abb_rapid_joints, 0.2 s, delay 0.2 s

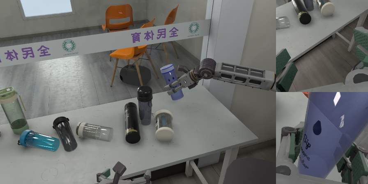R joints -25 67 25 109 -125 48 22, 588 -579 106, 74 -8 -66, -14 -99 -4, 64. L joints 23 45 -25 125 -94 66 -21, 483 53 176, 17 -83 -54, -95 -29 14, 112. Torso joints 240. Camera 234 406 751, 42 -73 -54, -88 -47 -4
T_ROB_R: MoveAbsJ [-24.6,66.6,24.9,108.7,-124.7,48.4,21.5], vmax, fine, tool0;
T_ROB_R: g_MoveTo 63.7;
T_ROB_L: MoveAbsJ [23.5,44.5,-25.3,125.2,-94.2,65.8,-21.1], vmax, fine, tool0;
T_ROB_L: g_MoveTo 112.0;
Set_torso [240.4];

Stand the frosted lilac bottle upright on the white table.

T_ROB_R: MoveAbsJ [-22.4,51.8,22.9,107.8,-145.0,28.8,22.3], vmax, fine, tool0;
T_ROB_R: g_MoveTo 49.5;
